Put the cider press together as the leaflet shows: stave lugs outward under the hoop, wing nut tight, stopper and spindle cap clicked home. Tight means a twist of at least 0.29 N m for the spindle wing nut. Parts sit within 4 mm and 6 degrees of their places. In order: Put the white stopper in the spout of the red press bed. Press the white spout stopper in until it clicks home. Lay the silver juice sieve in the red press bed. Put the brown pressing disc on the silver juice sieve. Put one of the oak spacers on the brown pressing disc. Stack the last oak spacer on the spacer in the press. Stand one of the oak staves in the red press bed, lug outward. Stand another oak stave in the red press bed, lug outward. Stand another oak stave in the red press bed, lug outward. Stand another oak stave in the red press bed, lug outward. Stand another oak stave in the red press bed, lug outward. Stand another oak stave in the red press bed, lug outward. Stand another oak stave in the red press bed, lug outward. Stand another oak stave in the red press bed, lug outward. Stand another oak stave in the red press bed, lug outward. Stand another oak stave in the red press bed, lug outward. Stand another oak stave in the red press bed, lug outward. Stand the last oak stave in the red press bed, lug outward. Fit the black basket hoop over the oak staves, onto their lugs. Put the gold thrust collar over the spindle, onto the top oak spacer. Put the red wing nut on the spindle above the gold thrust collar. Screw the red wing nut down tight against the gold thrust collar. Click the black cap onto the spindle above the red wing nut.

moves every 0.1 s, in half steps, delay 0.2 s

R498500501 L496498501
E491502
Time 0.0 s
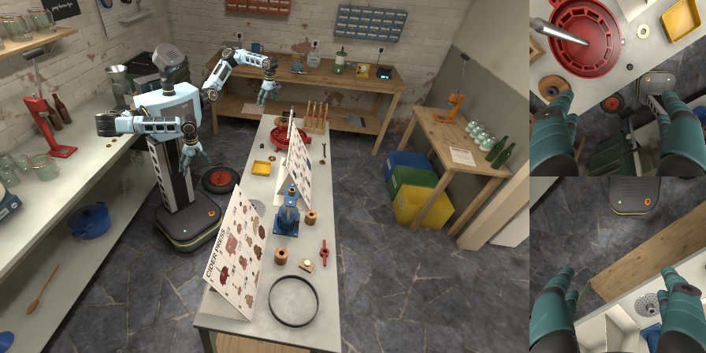C542 R431704493500600500569500573112t519434631i519566631m481566631r481434631e355647481 L516683626500600500431500428112t519566631i519434631m481434631r481566631e456637673

E467507
R496498499 E434513
E400520
E376525
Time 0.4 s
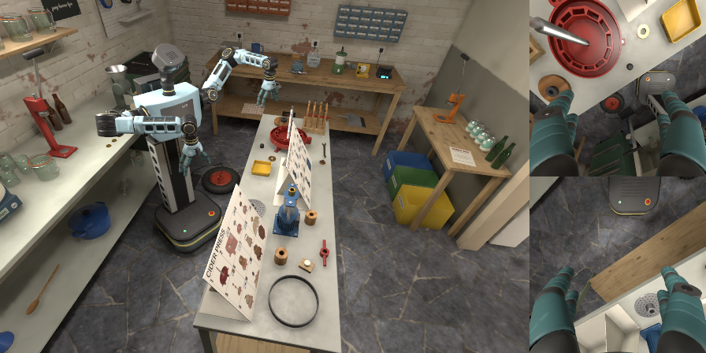C542 R431705493500600500569500572112t519434631i519566631m481566631r481434631e355647481 L516683626500600500431500428112t519566631i519434631m481434631r481566631e456637673

E364527
E369526
E388522
E421516
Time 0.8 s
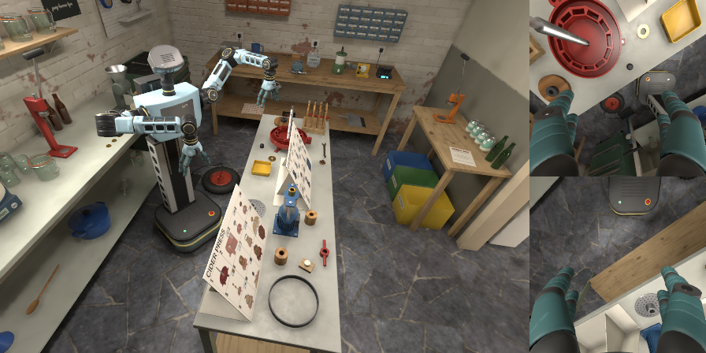C542 R430704493500600500569500572112t519434631i519566631m481566631r481434631e355647481 L516683626500600500431500428112t519566631i519434631m481434631r481566631e456637673

hold
hold
hold
hold
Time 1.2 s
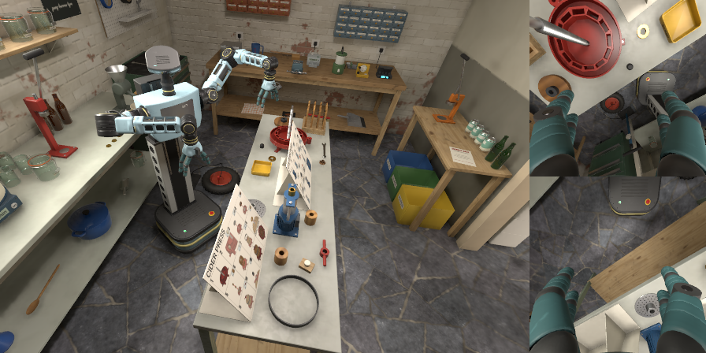C542 R430704493500600500569500572112t519434631i519566631m481566631r481434631e355647481 L516683626500600500431500428112t519566631i519434631m481434631r481566631e456637673

hold
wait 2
R480502485499484497500 L485488480
R457504465499464497500 L470478458
R425506435497436495500 L449462430
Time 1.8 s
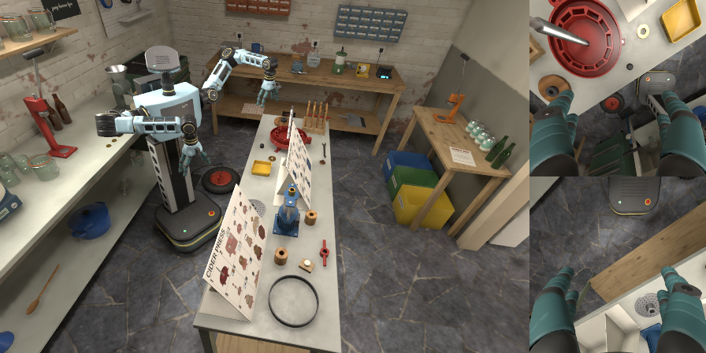C542 R430704493500600500569500572112t519434631i519566631m481566631r481434631e355647481 L516683626500600500431500428112t519566631i519434631m481434631r481566631e456637673

R399508411497416495500 L435450411
R381510397497402495500 L426444399e506470462
R374510390497394495500 L425442397e510470457
R375510389498392493500 L427444397e520476454
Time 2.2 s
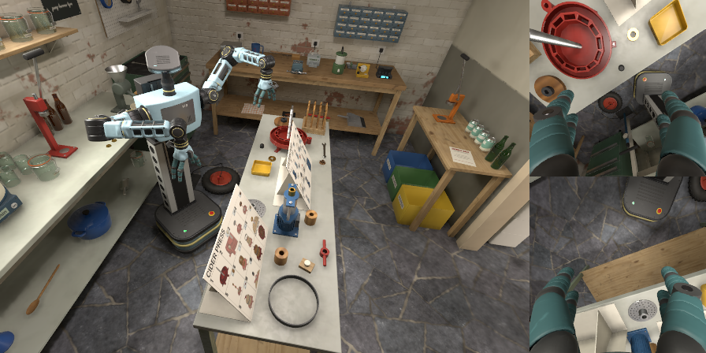C542 R420705483503600499542499591112t519434631i519566631m481566631r481434631e342653478 L509677616500600501431500428112t519566631i519434631m481434631r481566631e455633670

R375510389500390494500 L429444398e525478449
R375512389500390494500 L429446398497500501500e525480443
R373512388501390496500 L430446401e525480439
R373512388501390496500 L439456416e523486442
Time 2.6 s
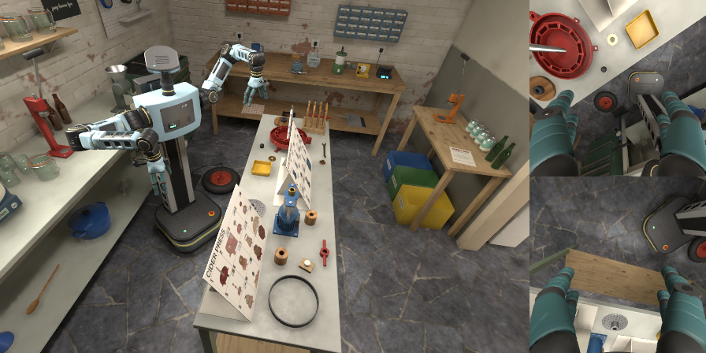C542 R395707461508600503469499595112t519434631i519566631m481566631r481434631e317667480 L495666595501600501431501428112t519566631i519434631m481434631r481566631e459627659

R375510389503392497500 L453466438e520490454
R377510394503394497500 L473480466e513496473
R386508401504400499500
R407506420503418499500
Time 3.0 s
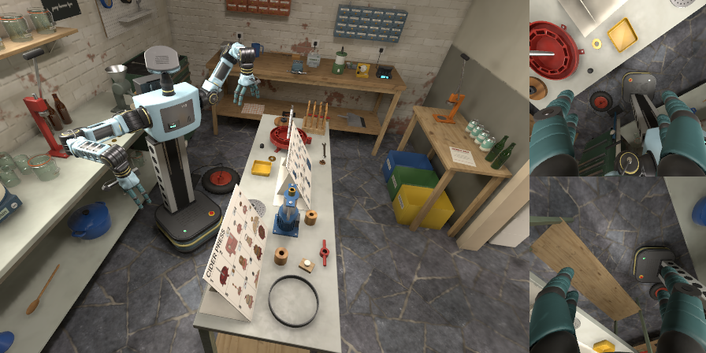C542 R376710443508599510421500561112t519434631i519566631m481566631r481434631e312671482 L485659582501600501431501428112t519566631i519434631m481434631r481566631e461625651

R433502442502440501500
R462500468499466502500
R484500486
hold
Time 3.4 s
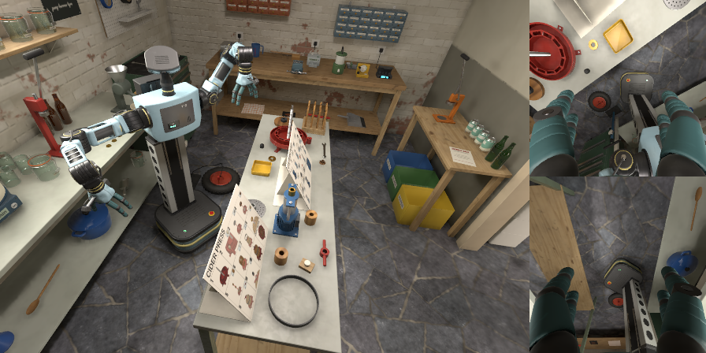C542 R359711428503599517401501513112t519434631i519566631m481566631r481434631e314670481 L484658580500600500431500428112t519566631i519434631m481434631r481566631e462625650

hold
hold
hold
hold
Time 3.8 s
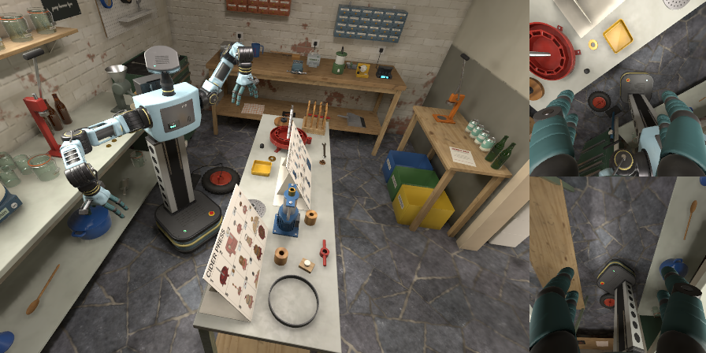C542 R357711426501599516400500507112t519434631i519566631m481566631r481434631e315670480 L484658580500600500431500428112t519566631i519434631m481434631r481566631e462625650

R499496504 L501500504
R501496504 L500498506
R501496504
L500498506
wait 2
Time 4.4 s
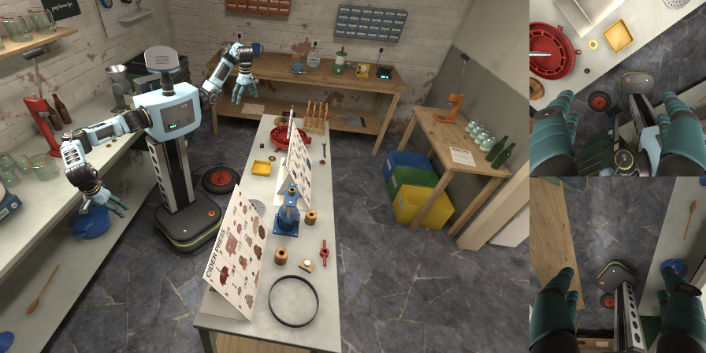C542 R357711426501599516400500507112t519434631i519566631m481566631r481434631e315670481 L484658580500600500431500428112t519566631i519434631m481434631r481566631e462625650

hold
R499494502 L499498504
R499484504e500484500 L499488504e501488498
R499470504e500468500 L499472504e501472498
R499454504e500454500 L501456504e501456498
R499442504e503448499 L501442504e499448496
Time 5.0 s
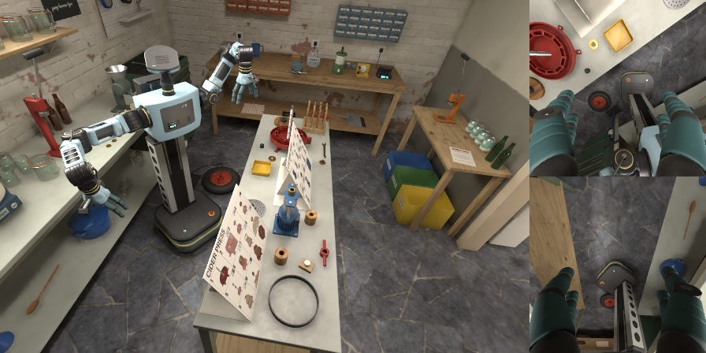C542 R357710426501599516400500507112t519434631i519566631m481566631r481434631e315669481 L484656580500600500431500428112t519566631i519434631m481434631r481566631e462624650

R501436503e504446499 L501438503e499446496
R501440503e503446499 L499442502e499446496
R501444503e503446499 L499446502e501448498
R499448502e500448500 L499448504e501448498
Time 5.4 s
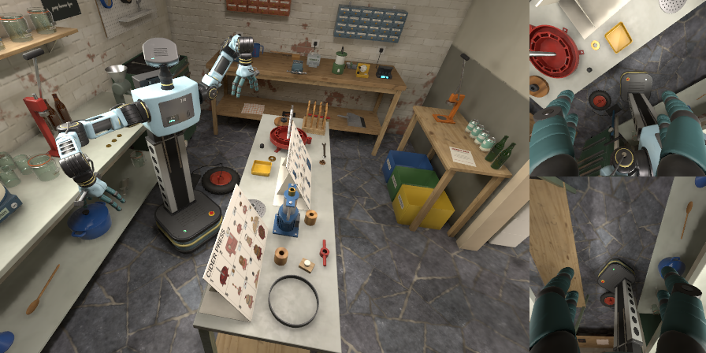C542 R357700426501599516400500507112t519434631i519566631m481566631r481434631e315661481 L484646580500600500431500427112t519566631i519434631m481434631r481566631e462616650

R499448504e500448500 L501450504e501448498
R499448504e500448500 L501450504e501448498
R499448504e500448500 L499450504e501448498
R501448503e503448499 L499448504e501448498
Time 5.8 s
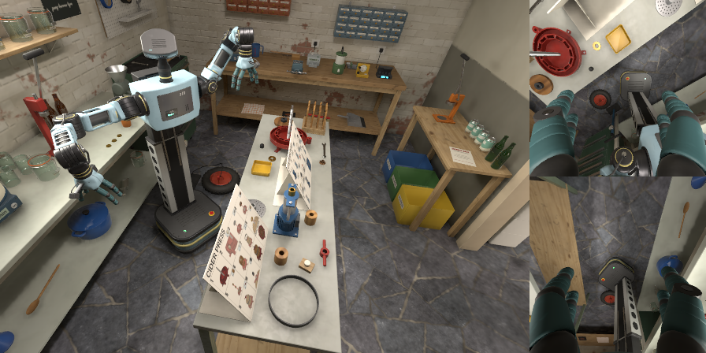C542 R357690426501599516400500507112t519434631i519566631m481566631r481434631e315651481 L484637580500600500431500428112t519566631i519434631m481434631r481566631e462607650

R501446503e503448499 L499448504e501448498
R501452503e500448500 L501452504e502450501
R499462504e497454501 L501464504e504456501
Le504472501
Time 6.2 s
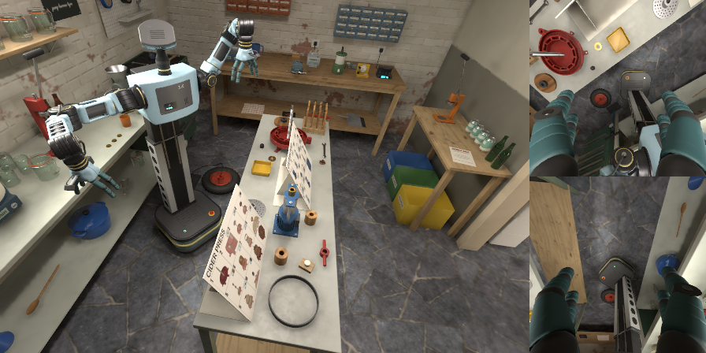C542 R357680426501599516400500507112t519434631i519566631m481566631r481434631e315640481 L484627580500600500431500428112t519566631i519434631m481434631r481566631e462595650

hold
hold
L499498502
hold
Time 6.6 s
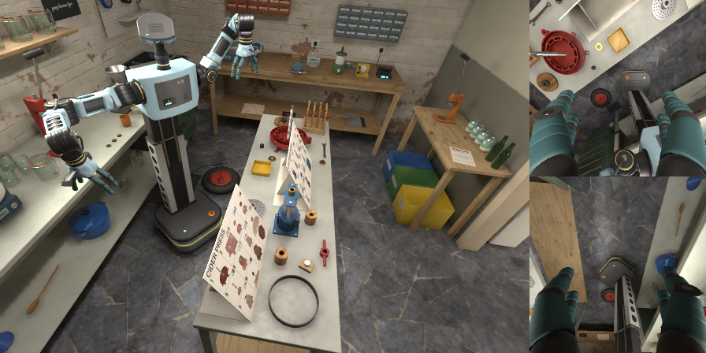C542 R357678426501599516400500507112t519434631i519566631m481566631r481434631e315636481 L484625580500600500431500427112t519566631i519434631m481434631r481566631e462592650

hold
B500500501
B505495509
B514485525
R503500499500498500500 B525475543
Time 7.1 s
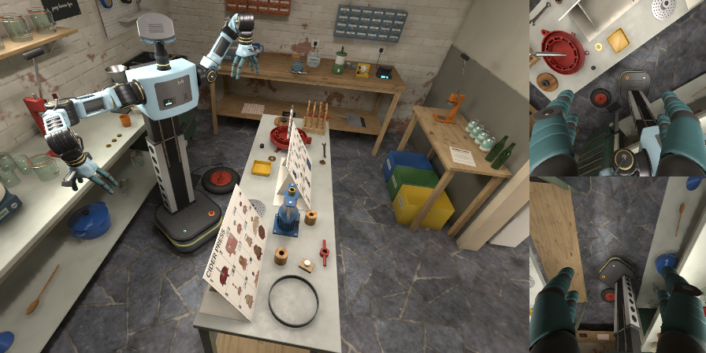C542 R357678426501599516400500507112t519434631i519566631m481566631r481434631e315636481 L484624580500600500431500427112t519566631i519434631m481434631r481566631e462592650

B532469555
R502508486 B535467560
B532469556
B526475545
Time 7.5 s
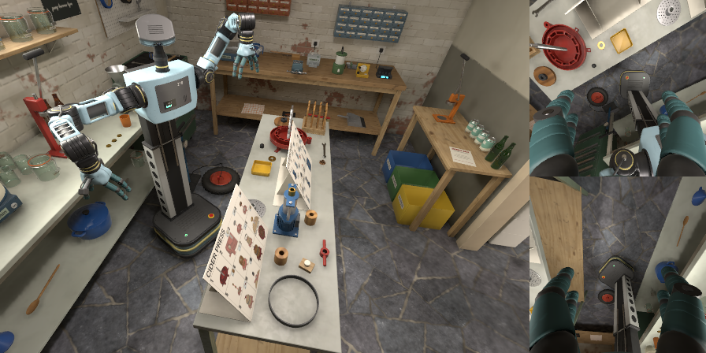C542 R376677413499599515400500495112t519434631i519566631m481566631r481434631e329636462 L485624581500600500440500420112t519566631i519434631m481434631r481566631e456592647

B516484528
B507492514
R493490515 B506490516
B512479531
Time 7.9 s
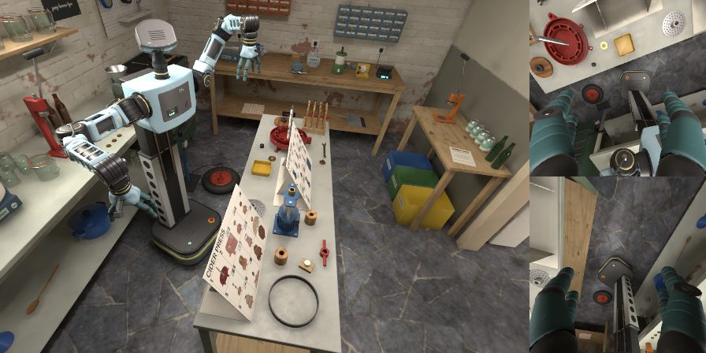C542 R404679397496599516402499481112t519434631i519566631m481566631r481434631e349636441 L489625578500600500451500413112t519566631i519434631m481434631r481566631e449592643

B519468548
B524461558
B525460559
B522465552
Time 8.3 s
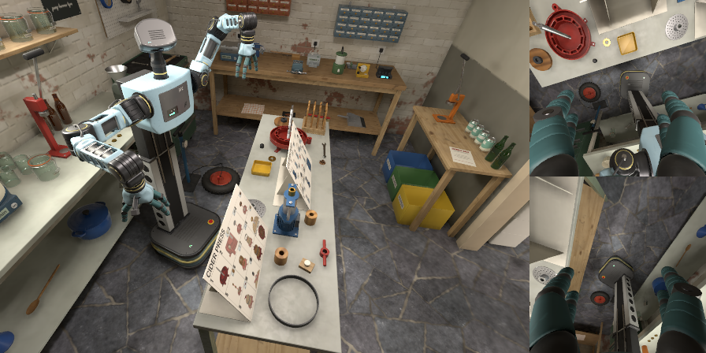C542 R417676395496599514404500473112t519434631i519566631m481566631r481434631e360636430 L486624583500600499459499409112t519566631i519434631m481434631r481566631e443591639

B516474539
B508486521
B503492512
B504485520
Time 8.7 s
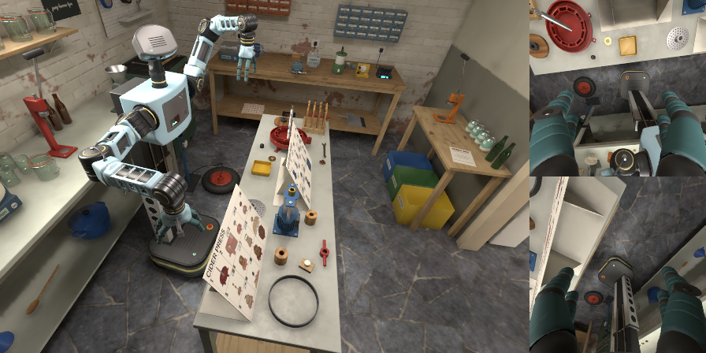C542 R447679381493599515409500458112t519434631i519566631m481566631r481434631e384636411 L486625577500600501474501403112t519566631i519434631m481434631r481566631e432592631

B508471538
B512460553
B515455559
B514456557
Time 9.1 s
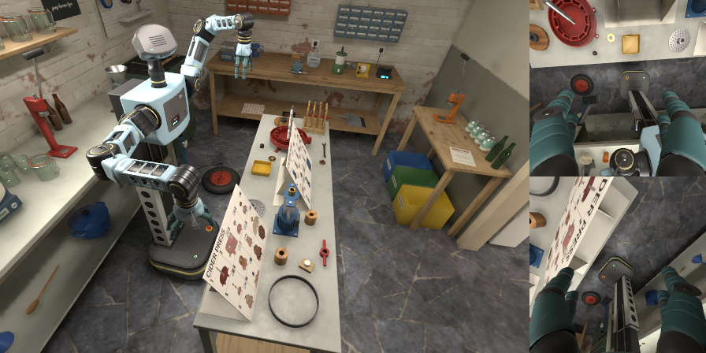C542 R456676383493599513412500452112t519434631i519566631m481566631r481434631e392636405 L482625582500600499480499402112t519566631i519434631m481434631r481566631e427592627

B511463548
B507475533
B504488516
B501491512
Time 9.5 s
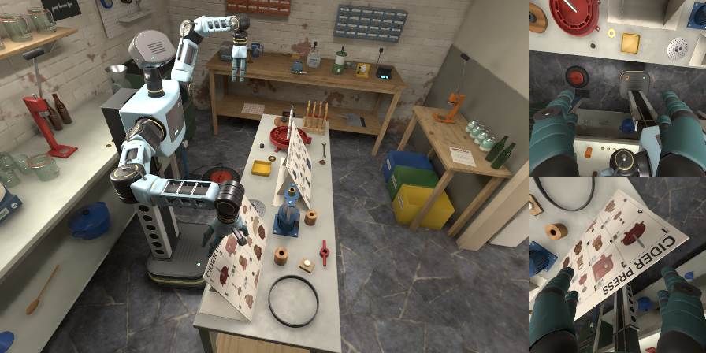C542 R484679374490599513421500439112t519434631i519566631m481566631r481434631e416636390 L477624574500600501496501400112t519566631i519434631m481434631r481566631e414592614

B500481523
B501468540
B502458551
B503454555
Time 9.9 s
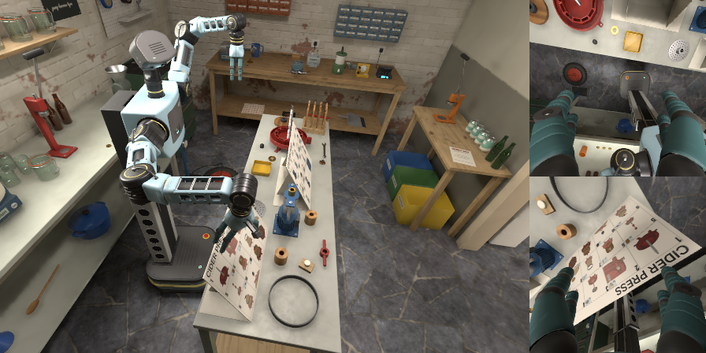C542 R491676378490599511425499434112t519434631i519566631m481566631r481434631e423636385 L473625578500600499502499400112t519566631i519434631m481434631r481566631e408592610

B503456553
B502464545
B501475530
B500488515
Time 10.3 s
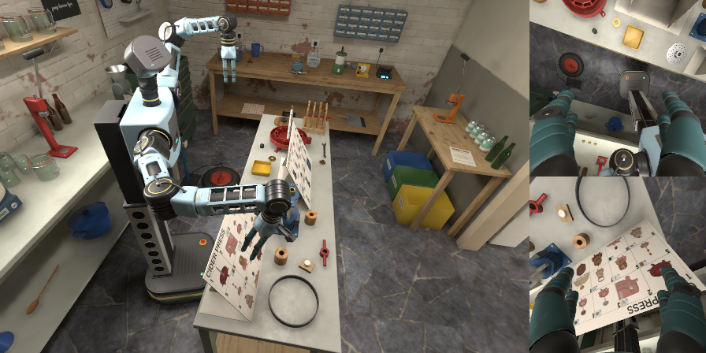C542 R513679374487599511436500423112t519434631i519566631m481566631r481434631e444636375 L464624568500600501518501402112t519566631i519434631m481434631r481566631e395591594

B498491512
B495482525
B493468542
B492458553
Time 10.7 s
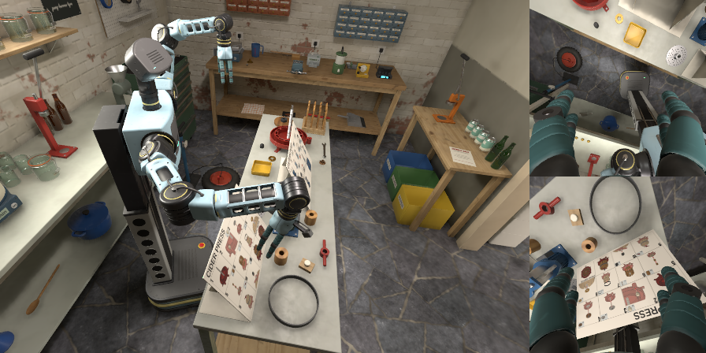C542 R522678378487599509441499419112t519434631i519566631m481566631r481434631e453636371 L460625568500600500524500403112t519566631i519434631m481434631r481566631e389592587

B491454557
B492457555
B493466545
B496478529
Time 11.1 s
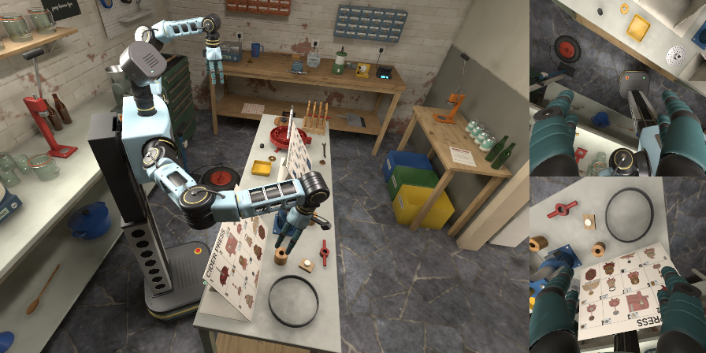C542 R539678381486599507455500411112t519434631i519566631m481566631r481434631e474636365 L446624558500600500540500408112t519566631i519434631m481434631r481566631e372591564

B498490514
B495490514
B489480529
B484467547
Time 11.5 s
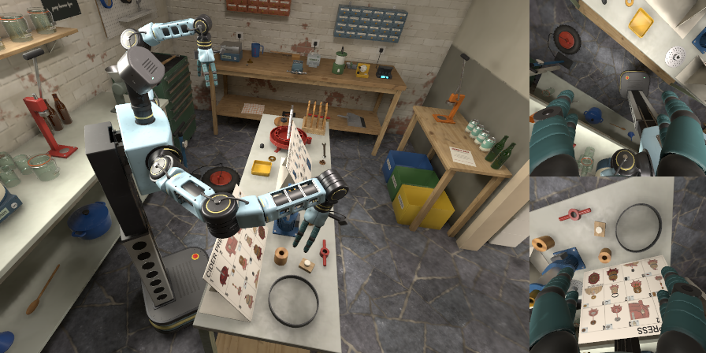C542 R547678385485599506462500407112t519434631i519566631m481566631r481434631e481636364 L441624555500600500547500411112t519566631i519434631m481434631r481566631e367592558

B481459557
B480457559
B482461553
B486471541
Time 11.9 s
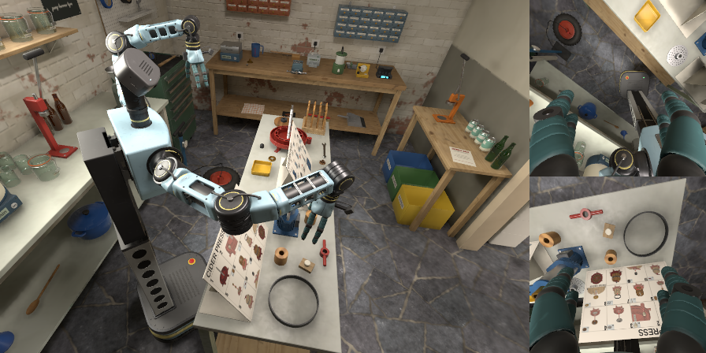C542 R555677392485599504476500403112t519434631i519566631m481566631r481434631e496636361 L426624545500600500559500419112t519566631i519434631m481434631r481566631e352591533

B493485523
hold
hold
hold
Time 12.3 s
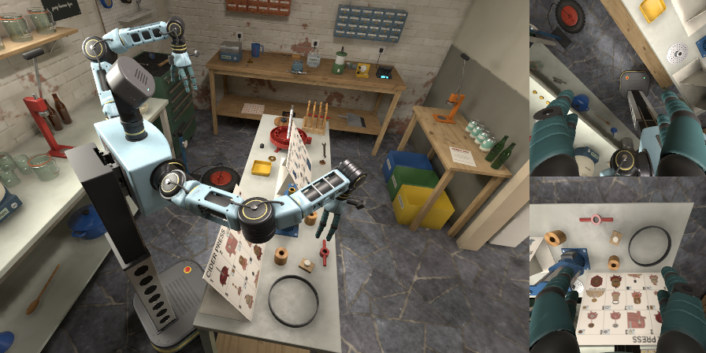C542 R562678397484599502486500401112t519434631i519566631m481566631r481434631e504636361 L419624537500600500567500426112t519566631i519434631m481434631r481566631e346592522

hold
hold
hold
hold
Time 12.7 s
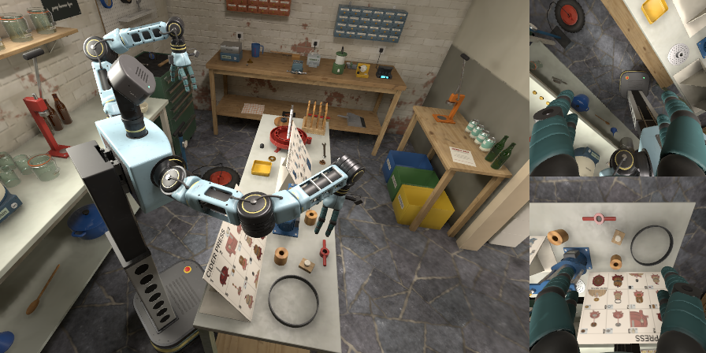C542 R562678399484599502486500401112t519434631i519566631m481566631r481434631e504636361 L418625538500600500567500425112t519566631i519434631m481434631r481566631e347592522

hold
hold
hold
hold
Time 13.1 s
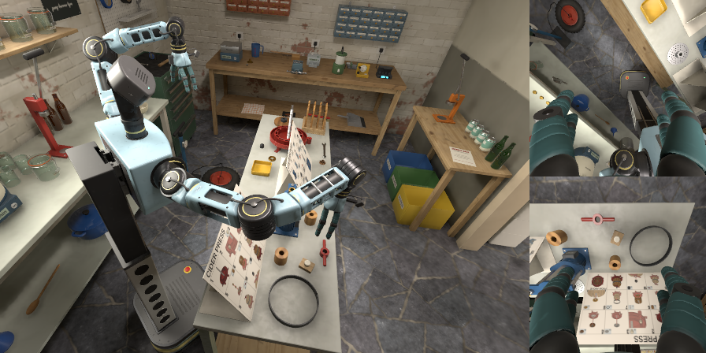C542 R562678398484599502486500401112t519434631i519566631m481566631r481434631e504636361 L419624538500600500567500425112t519566631i519434631m481434631r481566631e347592522

R497502497t500501500i500499500m500499500r500501500
R494522501500500498500t500512500i500488500m500488500r500512500
R491548502499502496500
R488586505499504494500t500511500i500489500m500489500r500511500
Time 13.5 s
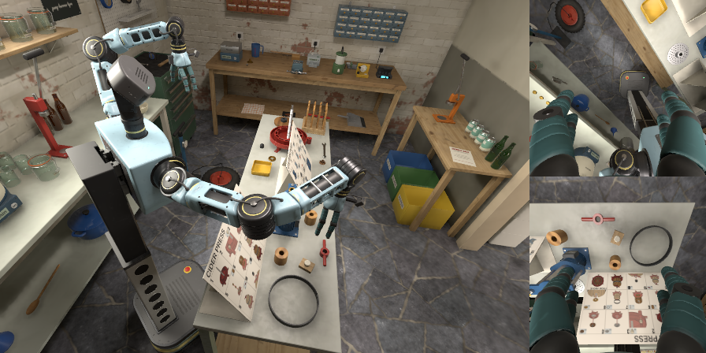C542 R562678398484599502486500401112t519435631i519565631m481565631r481435631e504636361 L419624538500600500567500425112t519566631i519434631m481434631r481566631e347592522

R486616505498504491500t500511499i500490499m500490499r500510499
R483638504499504489500t500511500i500489500m500489500r500511500
R481650503499506489500t500511500i500489500m500489500r500511500
R480654505501506488500t500512500i500488500m500488500r500512500
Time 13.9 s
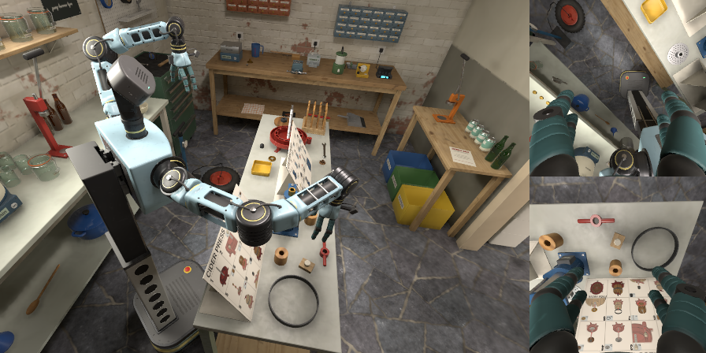C542 R561691399487599501484499401087t519449631i519552631m481552631r481448631e502640358 L418624538500600500567500425112t519566631i519434631m481434631r481566631e347592522

R480654505501506488500t500512500i500489500m500489500r500511500
R480648505501506488500t500512500i500489500m500489500r500511500
R482640506499506487500t500507500i500488500m500488500r500512500
R484614504t500505500i500494500m500494500r500506500
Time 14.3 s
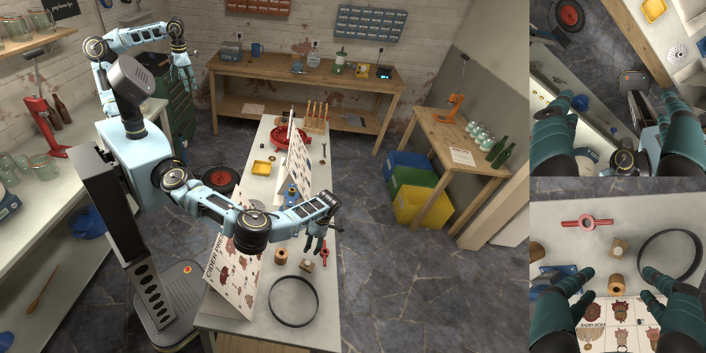C542 R558719400493600500481499402059t519464631i519539631m481539631r481461631e501645356 L419624538500600500567500425112t519566631i519434631m481434631r481566631e347592522

R487582503500504492500t500504500i500494500m500494500r500506500
R492544500501502494500t500504499i500494499m500494499r500506499
Rt500512497i500483495m500483495r500517495
Rt500501500i500499500m500499500r500501500
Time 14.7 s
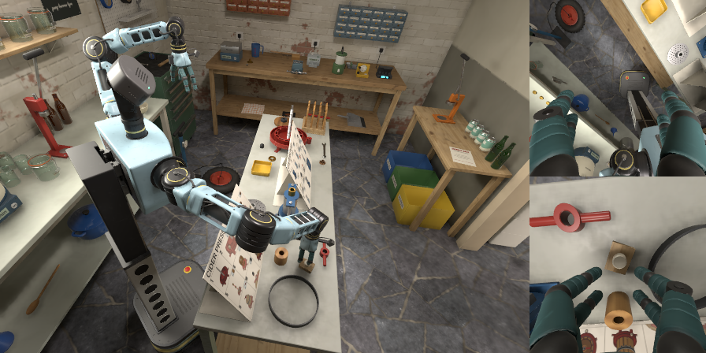C542 R556740401498600499478499402041t519472631i519529631m481529631r481471631e504648360 L419624538500600500567500425112t519566631i519434631m481434631r481566631e347592522

Rt500497501
hold
hold
Ri500501500m500501500r500499500
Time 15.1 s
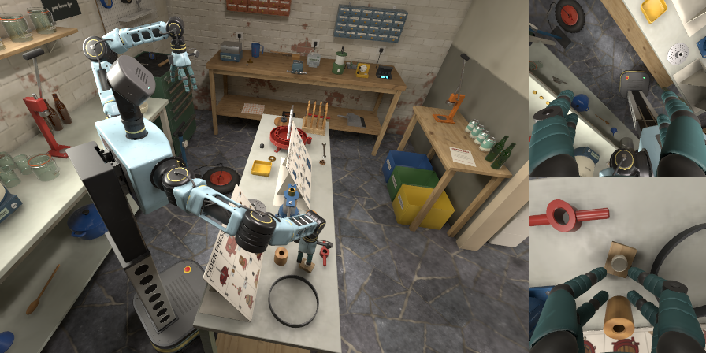C542 R556743401500600500478500403030t519477631i519523630m481523630r481477630e503649360 L418624538500600500567500425112t519566631i519434631m481434631r481566631e347592522

R498502500
R498514500
R499528498500502500500
R499536496
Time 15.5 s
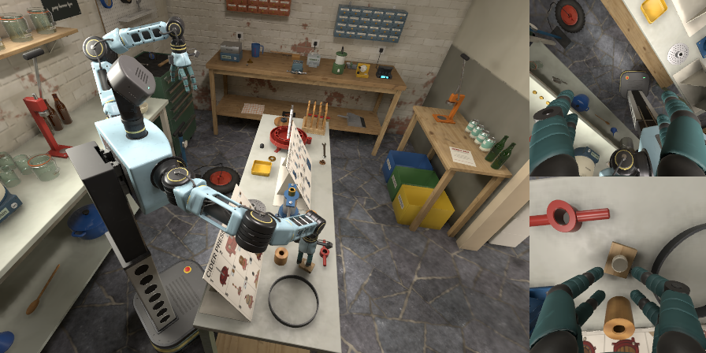C542 R556743401500600500478500403036t519474631i519526631m481526631r481474631e504649360 L419624538500600500567500425112t519566631i519434631m481434631r481566631e347592522

R499536494
R499524496
R497512497
R496502499
